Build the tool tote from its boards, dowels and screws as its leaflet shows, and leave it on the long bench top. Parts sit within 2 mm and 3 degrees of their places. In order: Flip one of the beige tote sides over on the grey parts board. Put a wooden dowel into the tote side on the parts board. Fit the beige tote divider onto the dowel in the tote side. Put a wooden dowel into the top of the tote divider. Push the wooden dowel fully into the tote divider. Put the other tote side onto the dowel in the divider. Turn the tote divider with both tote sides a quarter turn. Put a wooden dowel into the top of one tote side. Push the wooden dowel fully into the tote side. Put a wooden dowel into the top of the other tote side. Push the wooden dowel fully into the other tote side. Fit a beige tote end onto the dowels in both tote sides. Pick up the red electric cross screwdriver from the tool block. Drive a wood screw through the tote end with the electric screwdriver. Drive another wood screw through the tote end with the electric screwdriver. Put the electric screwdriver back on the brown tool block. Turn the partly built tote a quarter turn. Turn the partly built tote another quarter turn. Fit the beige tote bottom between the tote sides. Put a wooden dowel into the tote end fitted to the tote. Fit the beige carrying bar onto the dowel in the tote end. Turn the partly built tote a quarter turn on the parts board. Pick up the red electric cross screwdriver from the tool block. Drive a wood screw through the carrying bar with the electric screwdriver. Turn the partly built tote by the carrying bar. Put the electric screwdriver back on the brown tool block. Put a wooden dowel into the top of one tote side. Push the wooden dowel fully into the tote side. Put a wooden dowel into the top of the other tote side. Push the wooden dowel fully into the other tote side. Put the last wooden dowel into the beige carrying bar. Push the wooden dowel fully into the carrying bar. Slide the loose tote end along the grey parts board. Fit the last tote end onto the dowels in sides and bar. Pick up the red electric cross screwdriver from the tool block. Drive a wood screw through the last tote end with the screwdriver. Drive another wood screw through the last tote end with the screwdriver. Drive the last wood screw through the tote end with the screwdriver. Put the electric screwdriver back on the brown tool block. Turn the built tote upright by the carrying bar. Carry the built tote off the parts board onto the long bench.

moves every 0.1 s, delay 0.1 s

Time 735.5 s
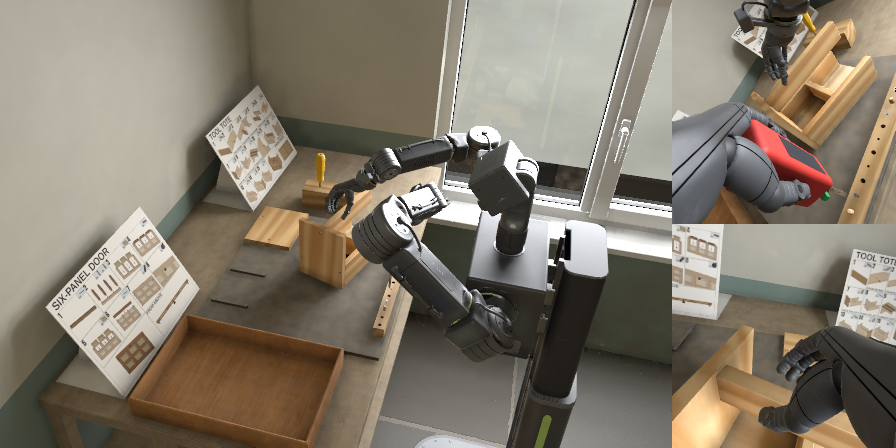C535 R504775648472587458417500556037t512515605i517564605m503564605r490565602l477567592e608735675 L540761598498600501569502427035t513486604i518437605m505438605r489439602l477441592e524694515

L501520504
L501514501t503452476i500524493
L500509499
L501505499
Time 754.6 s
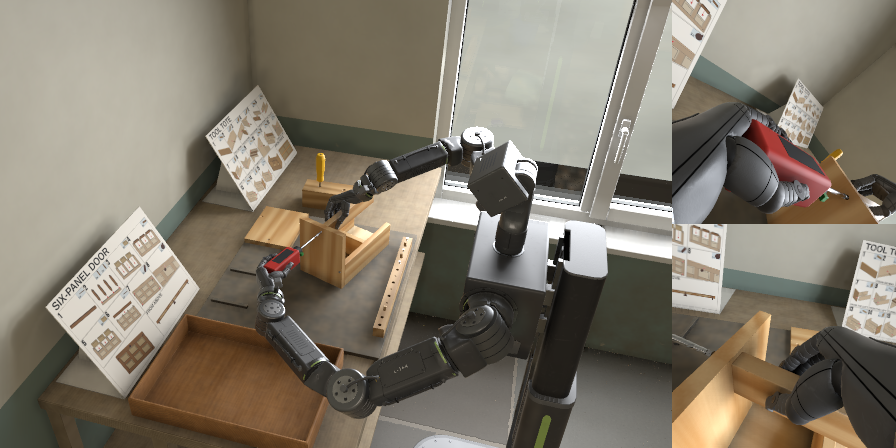C535 R501782645472587459417500555012t512527605i517551605m503551605r490551601l476550592e605736675 L467778597556499583583500444035t513485604i519437605m503438605r489439602l477441592e512784492

hold
hold
hold
hold
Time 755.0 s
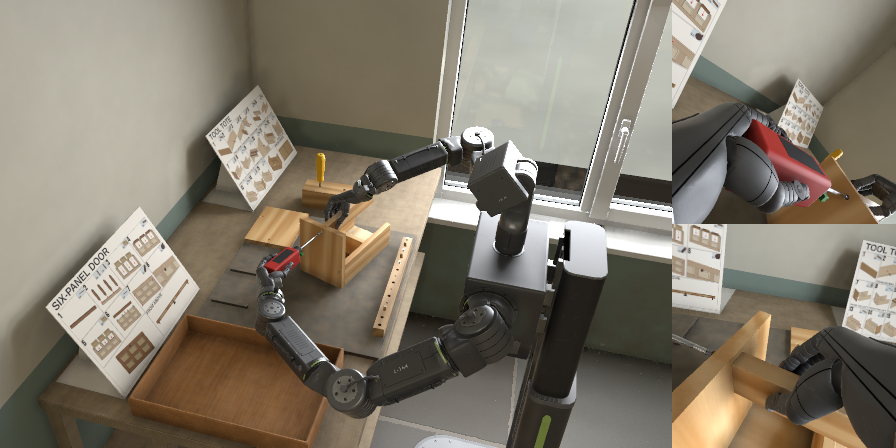C535 R501782645472587459417500555012t512527605i517551605m503551605r490551601l476550592e605736675 L467778597556499583583500444035t513485604i519437605m503438605r489439602l477441592e512784492

hold
hold
hold
hold
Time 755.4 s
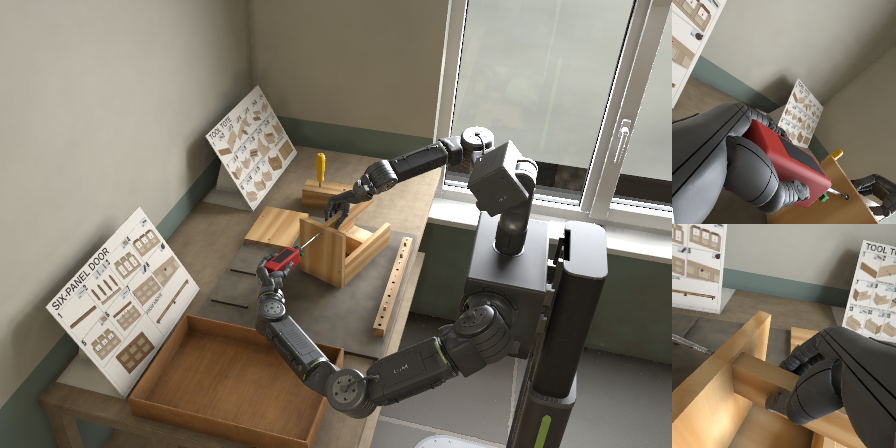C535 R501782645472587459417500555012t512527605i517551605m503551605r490551601l476550592e605736675 L468778597556499583583500444035t513485604i519437605m503438605r489439602l477441592e512784492

hold
hold
hold
hold
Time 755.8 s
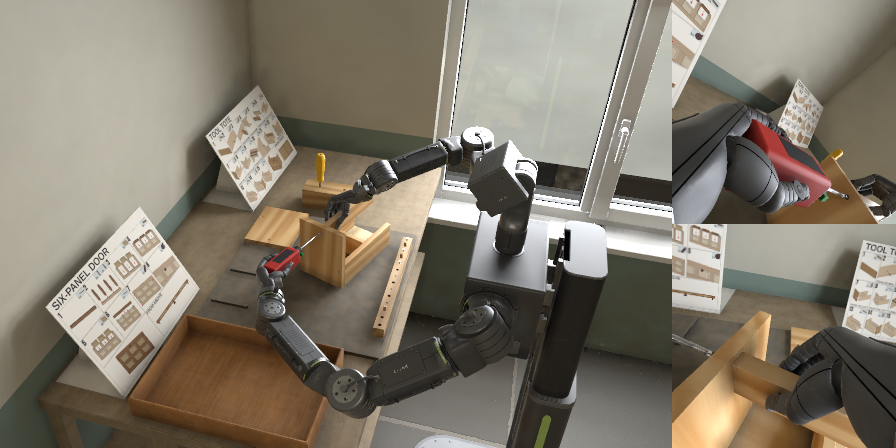C535 R501782645472587459417500555012t512527605i517551605m503551605r490551601l476550592e605736675 L468778597556499583583500444035t513485604i519437605m503438605r489439602l477441592e512784492

hold
hold
L505498502
hold
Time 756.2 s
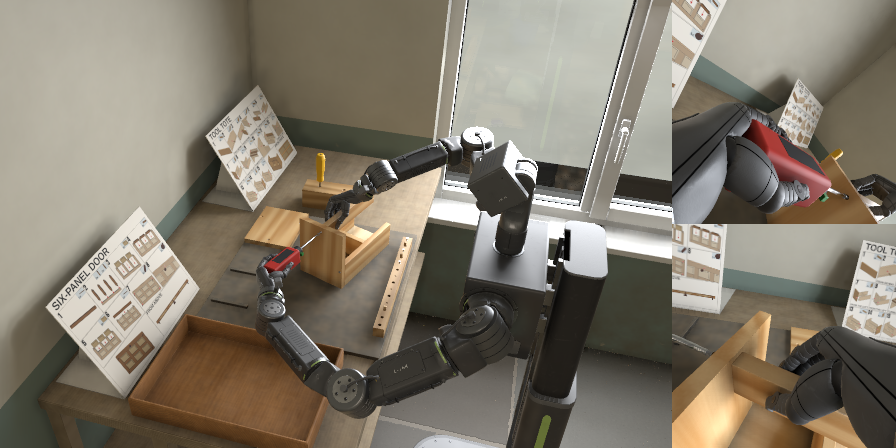C535 R501782645472587459417500555012t512527605i517551605m503551605r490551601l476550592e605736675 L468778597556499583583500444035t513485604i519437605m503438605r489439602l477441592e512784492

hold
hold
hold
hold
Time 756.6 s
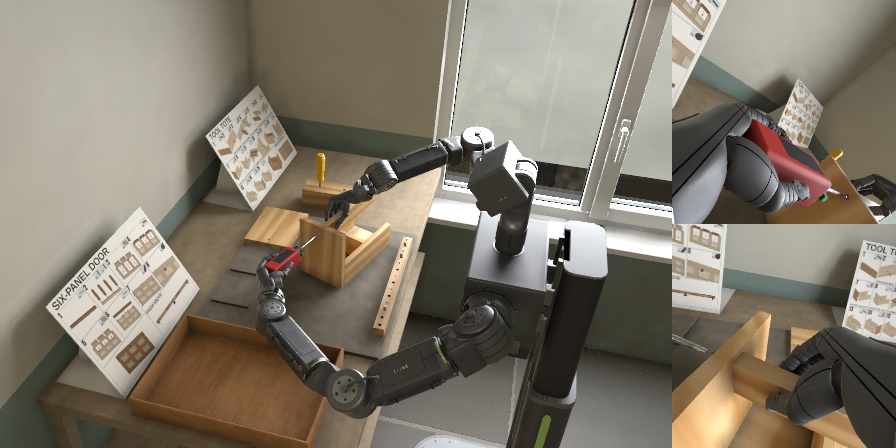C535 R501782645472587459417500555012t512527605i517551605m503551605r490551601l476550592e605736675 L468778597556500583583500444035t513485604i519437605m503438605r489439602l477441592e512784492

hold
Rt509544472r501494498l502496499
hold
hold
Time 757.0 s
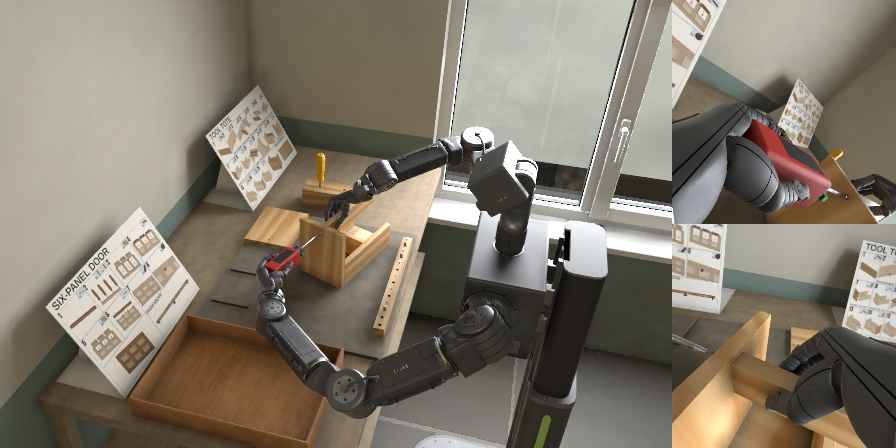C535 R501782645472587459417500555012t512527605i517551605m503551605r490551601l476550592e605736675 L468778597556500583583500444035t513485604i519437605m503438605r489439602l477441592e512784492

hold
hold
hold
hold
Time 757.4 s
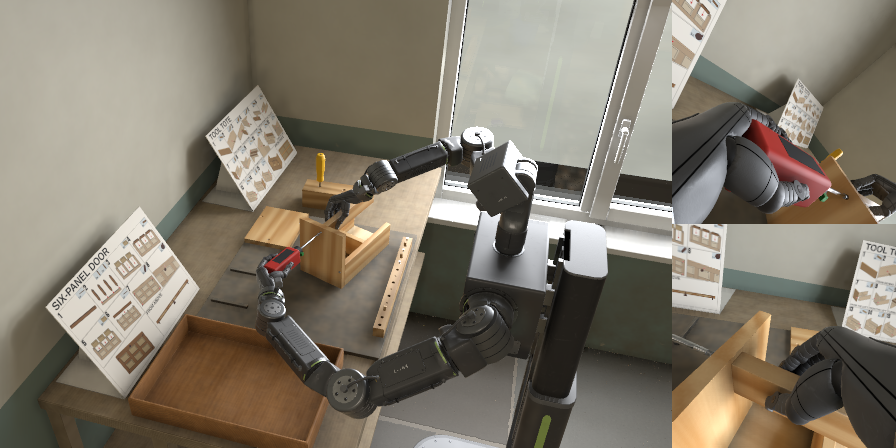C535 R501782645472587459417500555012t512527605i517551605m504551605r490551601l476550592e605736675 L468778597556500583583500444035t513485604i519437605m503438605r489439602l477441592e512784492

hold
hold
hold
hold
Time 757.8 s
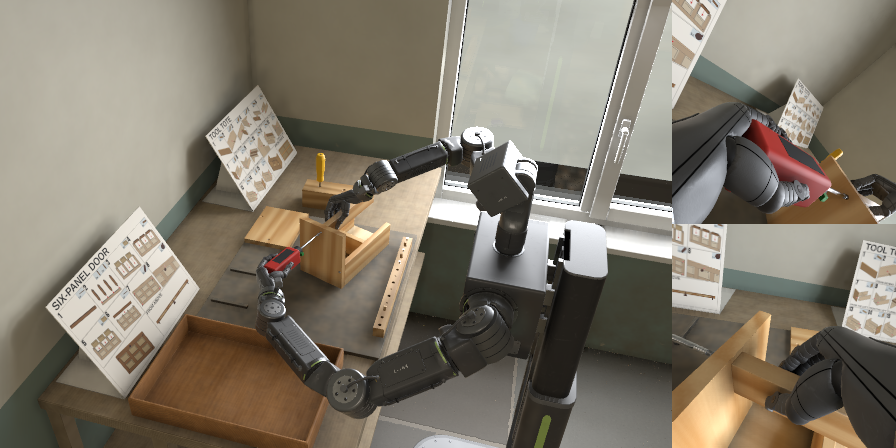C535 R501782645472587459417500555012t512527605i517551605m504551605r490551601l476550592e605736675 L468778597556500583583500444035t513485604i519437605m503438605r489439602l477441592e512784492

hold
hold
hold
hold
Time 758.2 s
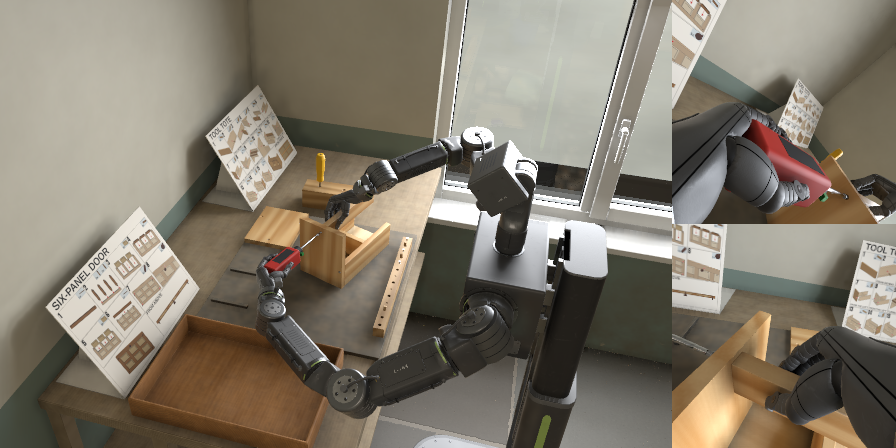C535 R501782645472587459417500555012t512527605i517551605m504551605r490551601l476550592e605736675 L468778597556500583583500444035t513485604i519437605m503438605r489439602l477441592e512784492

hold
hold
hold
hold
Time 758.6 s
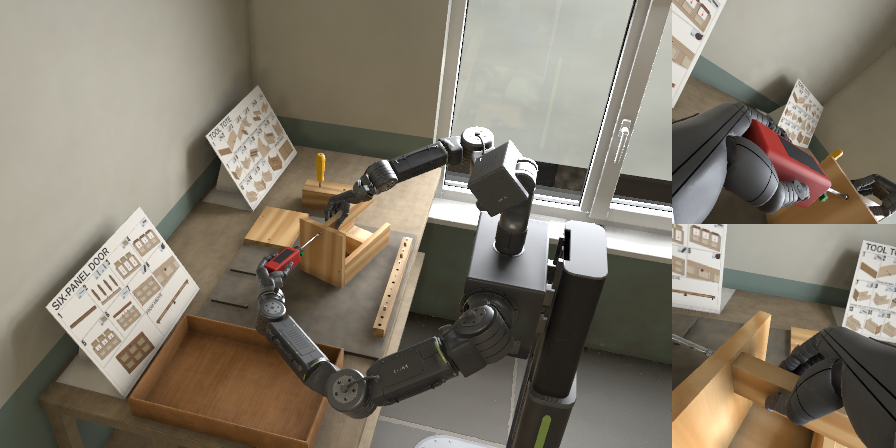C535 R501782645472587459417500555012t512527605i517551605m504551605r490551601l476550592e605736675 L468778597556500583583500444035t513485604i519437605m503438605r489439602l477441592e512784492

hold
hold
hold
hold
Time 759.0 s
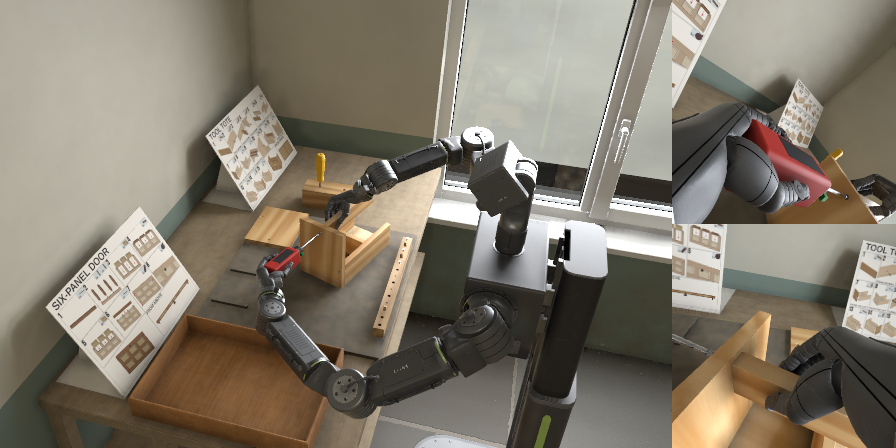C535 R501782645472587459417500555012t512527605i517551605m504551605r490551601l476550592e605736675 L468778597556500583583500444035t513485604i519437605m503438605r489439602l477441592e512784492

hold
R499499497499500499500r500495498l503496498
R499499497498500497500
R499498497497500496500
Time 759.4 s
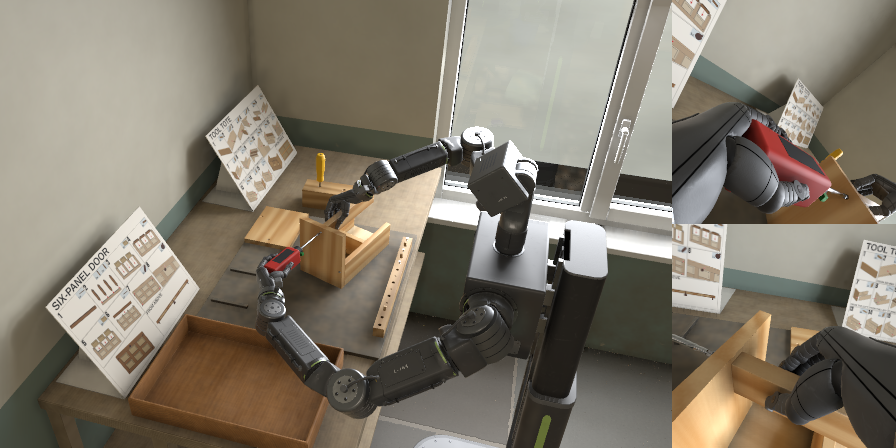C535 R501782645473587458417500555012t512527605i517551605m504551605r490551601l477550591e605736675 L468778597556500583583500444035t513485604i519437605m503438605r489439602l477441592e512784492

R498498497497501496500t509544471l502498499
R498499497497501496500
hold
R499499497498500497500t510545470l500498500
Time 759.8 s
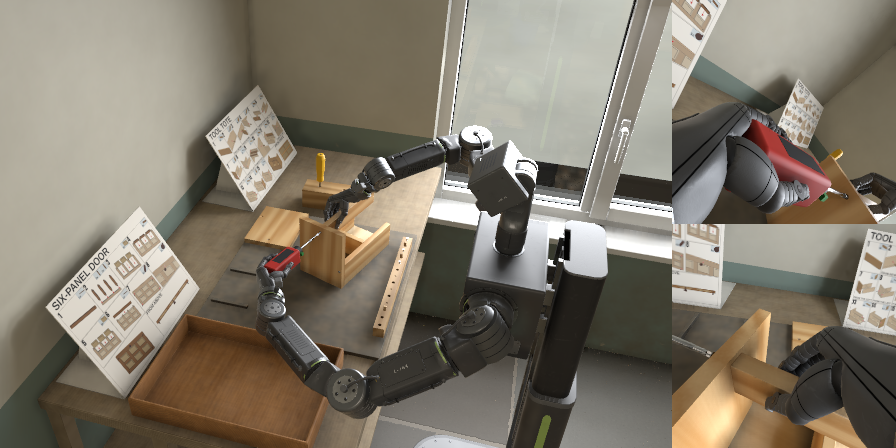C535 R501782645477586456417506555012t512526605i517550605m504551605r490551601l478550591e603735675 L468778597556500583583500444035t513485604i519437605m503438605r489439602l477441592e512784492

hold
hold
hold
hold
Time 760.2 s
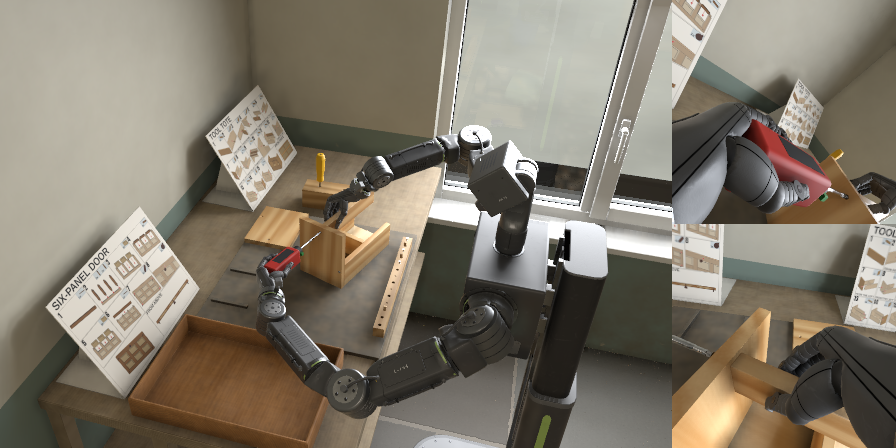C535 R501782645478586455417508555012t512526605i517550605m504551605r490551601l477550591e603734675 L468778597556500583583500444035t513485604i519437605m503438605r489439602l477441592e512784492

hold
L505499503
Rt511546469l500497499 L506499504
hold
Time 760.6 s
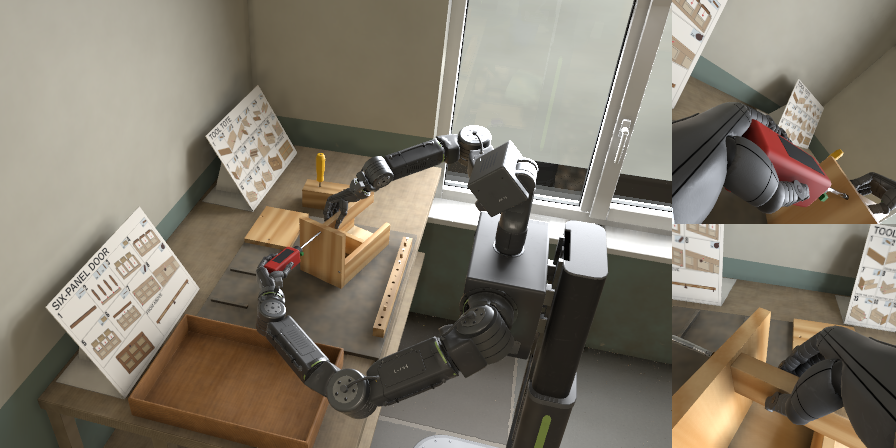C535 R501782645478587455417508555012t512527605i517550605m504551605r490551601l477550591e602734675 L468778597556500583583500444035t513485604i519437605m503438605r489439602l477441592e512784492

L507498505
hold
hold
hold
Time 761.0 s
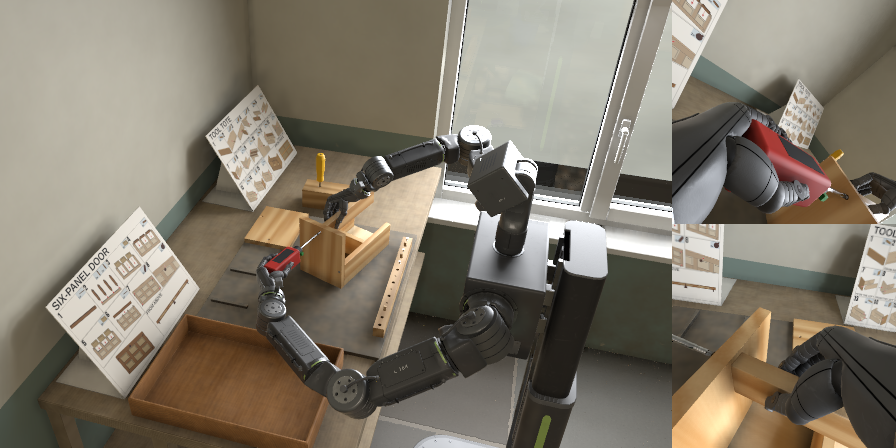C535 R501782645479587455417508555012t512527605i517550605m504551605r490551601l477550591e603734675 L468778597555499583583500445035t513485604i519437605m503438605r489439602l477441592e512784492

L507498505
hold
L508498505
hold
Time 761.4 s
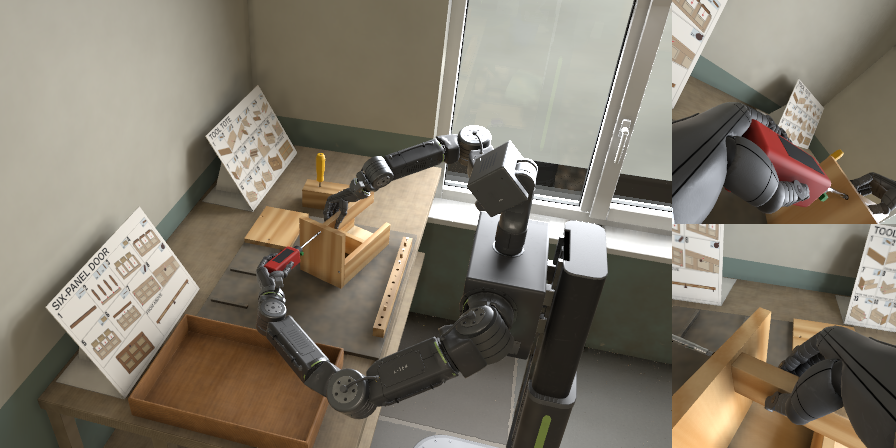C535 R501782645479587455417508555012t512527605i517550605m504551605r490551601l477550591e603734675 L468778597555499583583500445035t513485604i519437605m503438605r489439602l477441592e512784492

hold
L507499505
hold
hold
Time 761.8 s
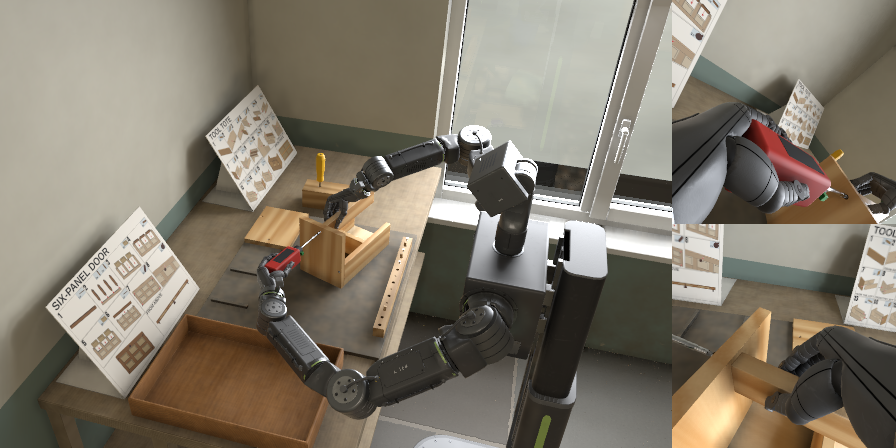C535 R501782645479587455417508555012t512527605i517550605m504551605r490551601l477550591e603734675 L468778597555500583583500445035t513485604i519437605m503438605r489439602l477441592e512784491

L507498505
hold
hold
Rt511545469l499497499
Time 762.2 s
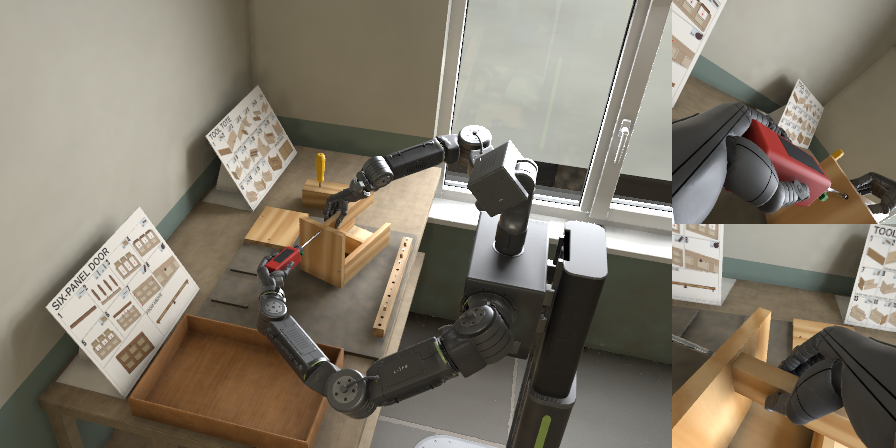C535 R501782645479587455417508555012t512527605i517550605m504551605r490551601l477550591e603734675 L468778598555499583583500445035t513485604i519437605m503438605r489439602l477441592e512784492

hold
hold
hold
hold
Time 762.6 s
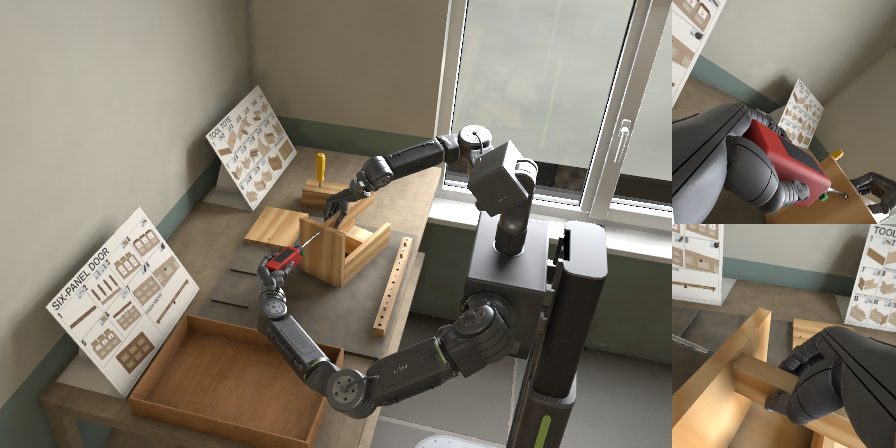C535 R501782645479587455417508555012t512527605i517550605m504551605r490551601l476550591e603734675 L468778598555499583583500445035t513485604i519437605m503438605r489439602l477441592e512784492

hold
hold
hold
hold
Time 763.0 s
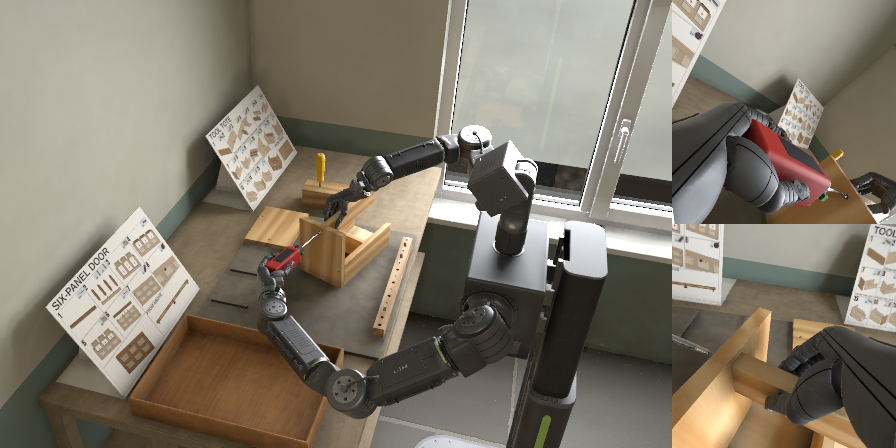C535 R501782645479587455417508555012t512527605i517550605m504551605r490551601l476550591e603734675 L468778598555499583583500445035t513485604i519437605m503438605r489439602l477441592e512784492

hold
Rt511546468r500496499l501497500
hold
hold
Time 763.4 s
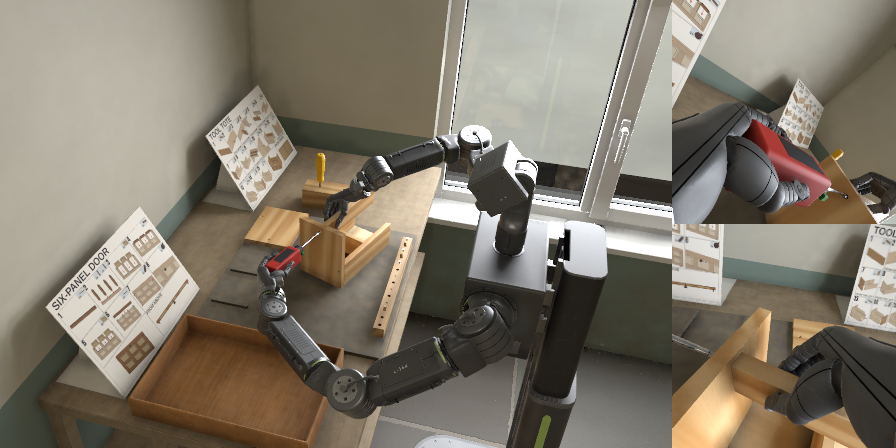C535 R501782645479587455417508555012t512527605i517550605m504551605r490551601l476550591e603734675 L468778598555500583583500445035t513485604i519437605m503438605r489439602l477441592e512784492

hold
Rr500495499l500496499
hold
hold
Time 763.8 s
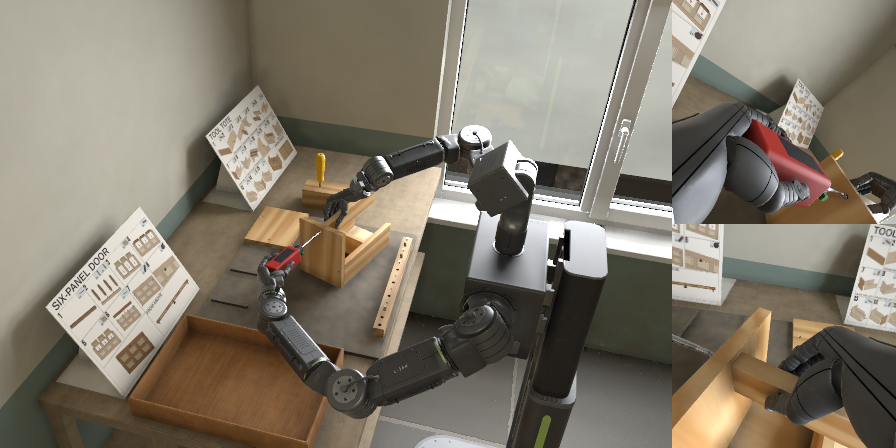C535 R501782645479587455417508555012t512527605i517550605m504551605r489551602l476550592e603734675 L468778598555500583583500445035t513485604i519437605m503438605r489439602l477441592e512784492

hold
Rt511546469r501494498l500496499
Lt503452476i498527491m502521492r500507498
hold
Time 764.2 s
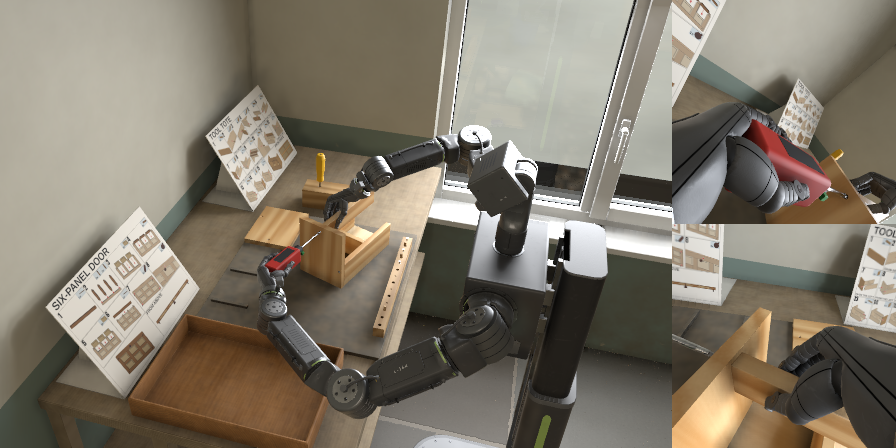C535 R501782645479587455417508555012t512526605i517550605m504551605r489551602l476549592e603734675 L468778598555500583583500445035t513485604i519437605m503438605r489439602l477441592e512784492

hold
hold
Lt504451474
Rt511545470i499478489m500488495l501495499
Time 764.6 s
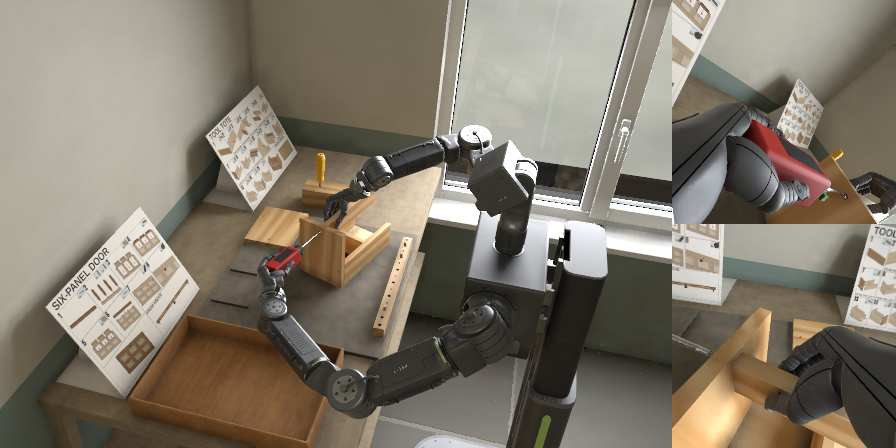C535 R501782645479587455417508555012t512526605i517550605m504551605r489551602l476549592e603734675 L468778598555499583583500445035t513485604i516437605m504438605r488439602l477441592e512784492

hold
hold
hold
hold
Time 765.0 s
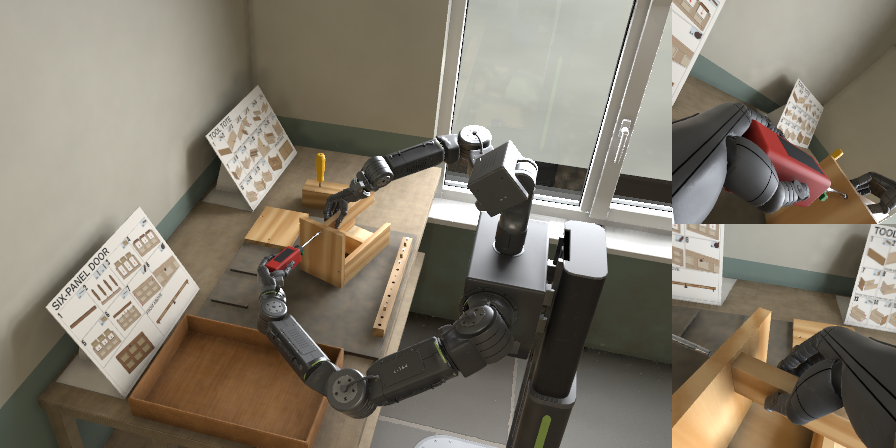C535 R501782645479587455417508555012t513526605i518550605m502551605r489551602l476549592e603734675 L468778598555499583583500445035t513485604i516437605m504438605r488439602l477441592e512784492

Rt511544471i498479490m501489495
hold
hold
hold
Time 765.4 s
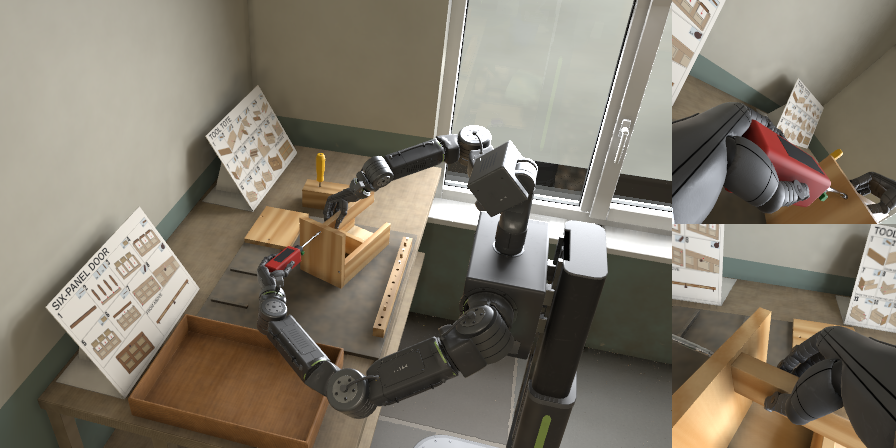C535 R501782645479587455417508555012t513526605i518550605m502551605r489550602l476549592e603734675 L468778598555499583583500445035t513485604i516437605m504438605r488439602l477441592e512784492

hold
hold
hold
hold
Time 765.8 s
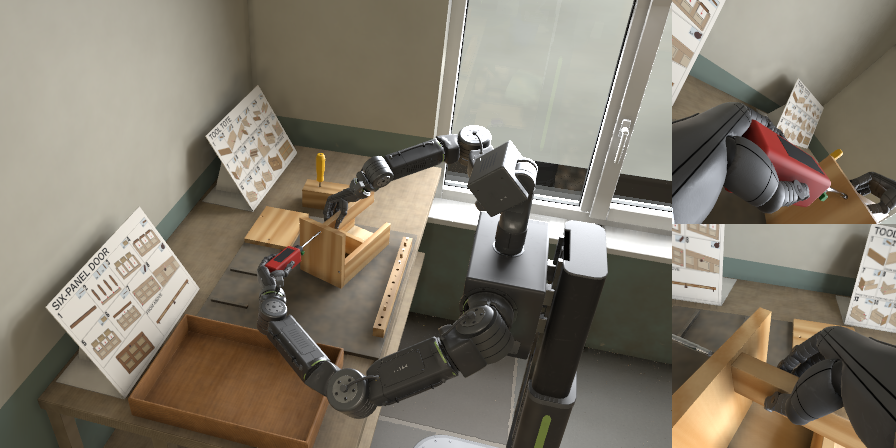C535 R501782645479587455417508555012t513526605i518550605m502551605r489550602l476549592e603734675 L468778598555499583583500445035t513485604i516437605m504438605r488439602l477441592e512784492

hold
hold
hold
Lt503451474m500521491
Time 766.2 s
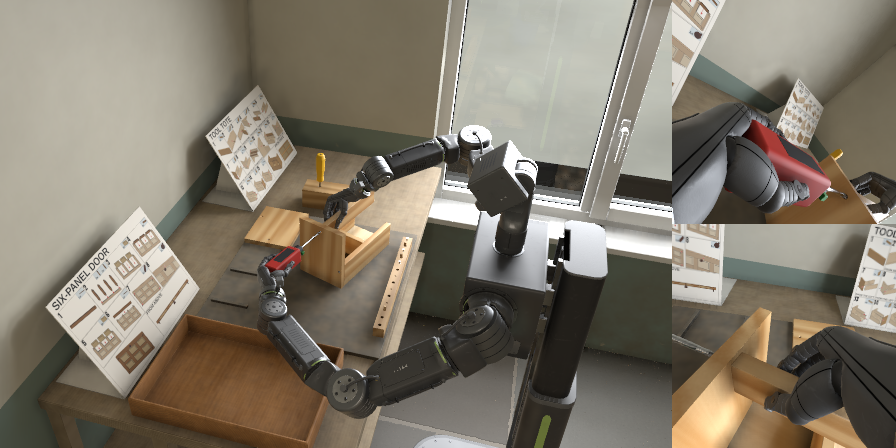C535 R501782645479587455417508555012t513526605i518550605m502551605r489550602l476549592e603734675 L468778598555499583583500445035t513485604i516437605m504438605r488439602l477441592e512784492

hold
hold
hold
hold
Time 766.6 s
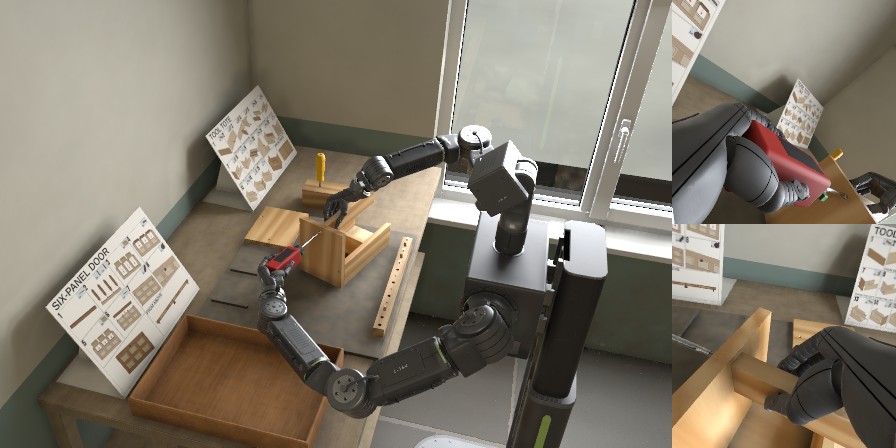C535 R501782645479587455417508555012t513526605i518550605m502551605r489550602l476549592e603734675 L468778598556499583583500444035t512485604i516437605m503438605r488439602l477441592e512784492

Lt503451474
hold
hold
hold
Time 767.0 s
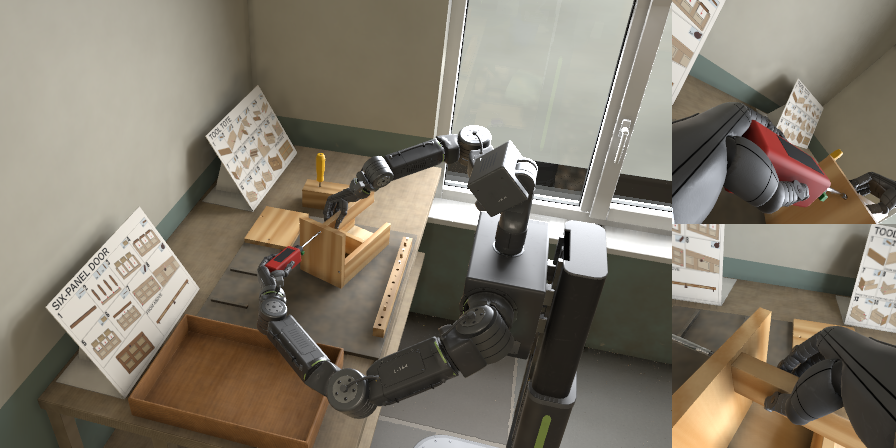C535 R501782645479587455417508555012t513526605i518550605m502551605r489550602l476549592e603734675 L468778598555499583583500445035t512485604i516437605m503438605r488439602l477441592e512784492

hold
R500499496499501499500
R499499496498501499500
R499499496498501498500
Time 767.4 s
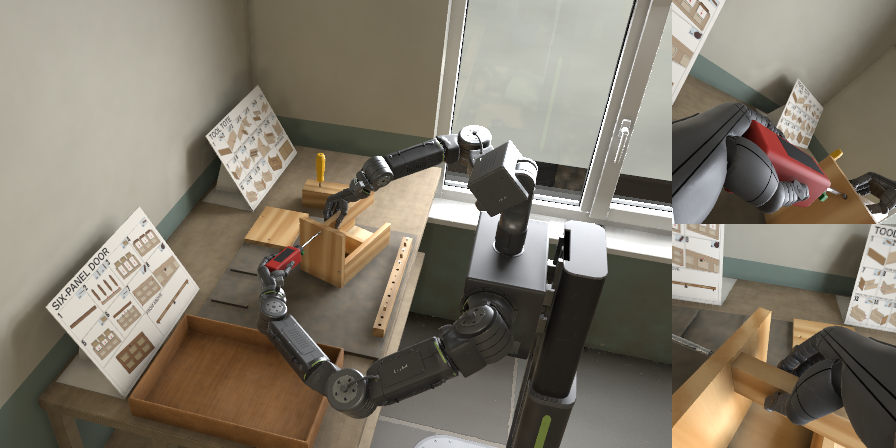C535 R501782645479587455417508555012t513526605i518550605m502551605r489550602l476549592e603734675 L468778598555499583583500445035t512485604i516437605m503438605r488439602l477441592e512784492

hold
hold
hold
hold
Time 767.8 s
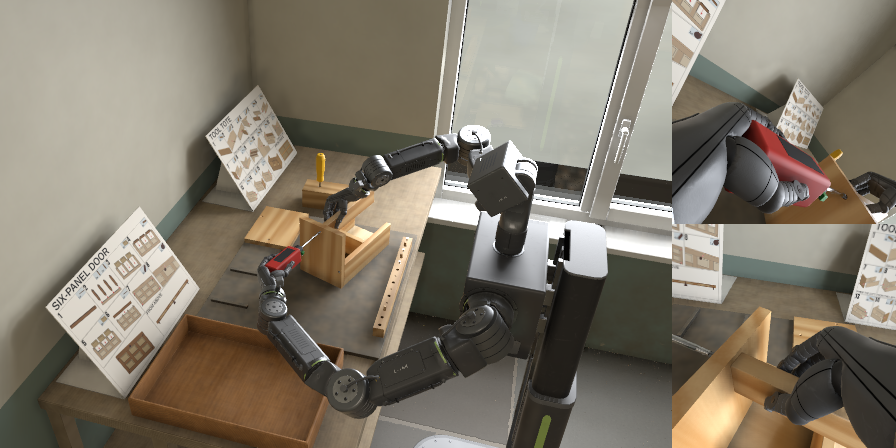C535 R501782645480586454417510555012t513526605i518550605m502551605r489550602l476549592e602734675 L468778598555499583583500445035t512485604i516437605m503438605r488439602l477441592e512784492

L507499504t502451474
L507499505
L508499506
hold
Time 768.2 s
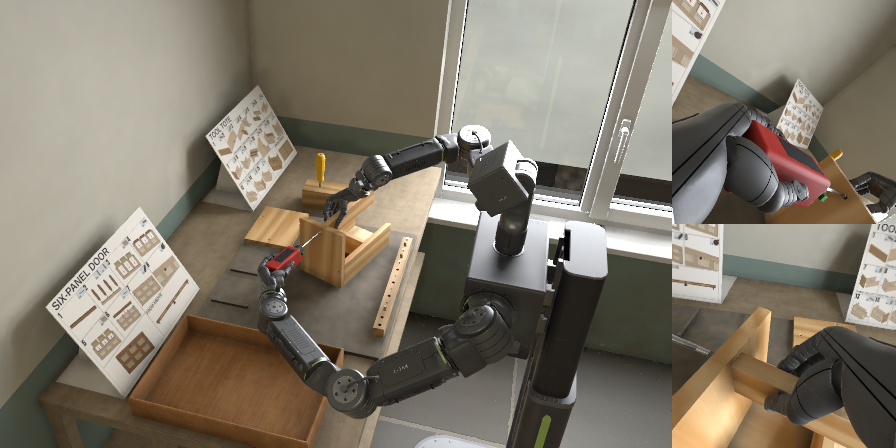C535 R501782645480587454417510555012t512526605i518550605m502551605r489550602l476549592e602734675 L468778598555499583583500445035t512485604i516437605m503438605r488439602l477441592e512784492

hold
L508499506t508450472i501528490m501519494r502507499
L508499507
hold
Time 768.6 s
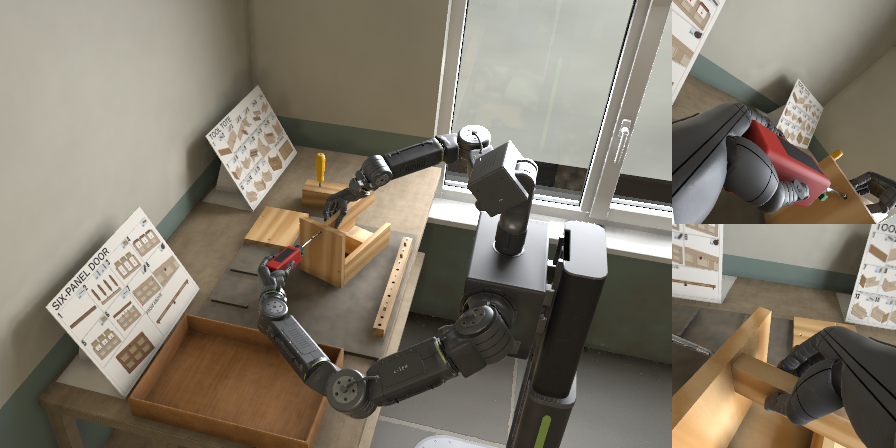C535 R501782646480587454417510555012t512526605i518550605m502551605r489550602l476549592e602734675 L468778598555499583583500445035t513485604i516437605m503438605r489439602l477441592e512784492

hold
hold
hold
L508497506
